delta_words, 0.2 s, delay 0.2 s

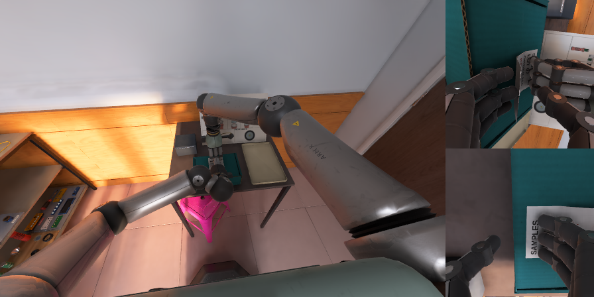R -42 590 515, 0 100 -1, 21 -1 -98, 44, tips 0 -32 145, 23 30 147, 0 30 147, -23 30 147. L -28 570 410, -10 61 78, -8 -79 61, 22, tips 0 31 145, 23 -16 147, 0 -9 144, -23 -16 147. Base. Camera 1488, 0 73 69, 100 0 0

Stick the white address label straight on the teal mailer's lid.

R down 5 tipaway 0 open 1t500500500i500501500m500501500r500502501 L right 1 near 3 open 12t500500500i500500500m500485498r500500500 B500500500
